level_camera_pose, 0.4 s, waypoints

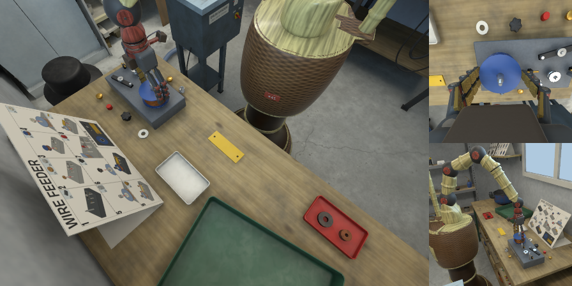R -207 566 484, -1 100 0, -72 0 70, 98. Camera 1438, 2 90 44, 100 -2 0
R448642371499600500428500570098

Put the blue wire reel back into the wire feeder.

R448642371499600500428500570111
